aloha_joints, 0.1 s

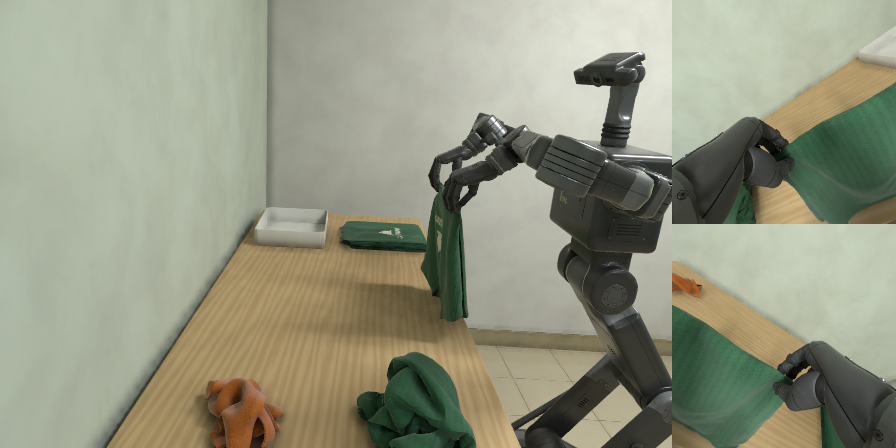R joints 109 57 -89 138 64 -82 86, 392 -157 357, 15 10 -98, 99 -1 15, 2, tips 19 42 123, 25 59 126, 5 58 126, -13 51 122, -28 52 109. L joints 109 38 -90 133 63 -88 98, 392 70 356, 15 -10 -98, -99 0 -15, 1, tips 19 -43 122, 23 -61 126, 3 -58 125, -13 -53 122, -28 -53 109. Torso joints 364. Base. Camera 669 1338 678, 2 -96 -29, -100 -4 5
[1.902, 0.662, -1.567, 2.323, 1.098, -1.529, 1.712, 0.01, 0.019, -0.043, 0.122, 0.023, -0.061, 0.126, 0.003, -0.058, 0.125, -0.013, -0.053, 0.122, -0.028, -0.053, 0.109, 1.900, 0.993, -1.559, 2.408, 1.120, -1.431, 1.499, 0.02, 0.019, 0.042, 0.123, 0.025, 0.059, 0.126, 0.005, 0.058, 0.126, -0.013, 0.051, 0.122, -0.028, 0.052, 0.109, 0.364, 0.000, 0.000, 0.000]

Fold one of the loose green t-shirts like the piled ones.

[1.857, 0.659, -1.604, 2.291, 1.019, -1.497, 1.696, 0.00, 0.020, -0.073, 0.105, 0.019, -0.037, 0.116, 0.004, -0.046, 0.120, -0.013, -0.052, 0.122, -0.028, -0.053, 0.109, 1.856, 0.980, -1.601, 2.377, 1.034, -1.392, 1.499, 0.00, 0.020, 0.075, 0.104, 0.019, 0.035, 0.115, 0.005, 0.045, 0.120, -0.013, 0.050, 0.122, -0.028, 0.052, 0.109, 0.364, 0.000, 0.000, 0.000]
